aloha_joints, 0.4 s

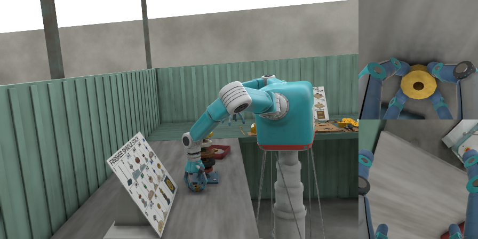R joints 70 85 -65 120 95 -84 -38, 394 -351 915, 1 0 -100, 1 100 0, 126, tips 0 -73 123, 73 0 123, 0 72 123, -72 0 123. L joints 84 101 -115 116 -89 51 114, 324 496 795, 0 -1 -100, 6 100 -1, 33, tips 0 23 122, 23 0 122, 0 -23 122, -24 0 122. Torso joints 385. Base. Camera -199 1695 1324, 43 -89 -17, -90 -42 -7
[1.465, 1.762, -2.009, 2.022, -1.555, 0.893, 1.992, 0.26, 0.000, 0.023, 0.122, 0.023, 0.000, 0.122, 0.000, -0.023, 0.122, -0.024, 0.000, 0.122, 1.223, 1.487, -1.137, 2.099, 1.663, -1.461, -0.671, 1.00, 0.000, -0.073, 0.123, 0.073, 0.000, 0.123, 0.000, 0.072, 0.123, -0.072, 0.000, 0.123, 0.385, 0.000, 0.000, 0.000]

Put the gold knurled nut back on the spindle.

[1.488, 1.791, -1.989, 2.038, -1.538, 0.935, 1.980, 0.14, 0.000, 0.006, 0.113, -0.001, 0.000, 0.109, 0.000, 0.002, 0.108, 0.001, 0.000, 0.109, 1.222, 1.489, -1.136, 2.100, 1.663, -1.460, -0.672, 1.00, 0.000, -0.073, 0.123, 0.072, 0.000, 0.123, 0.000, 0.072, 0.123, -0.072, 0.000, 0.123, 0.385, 0.000, 0.000, 0.001]
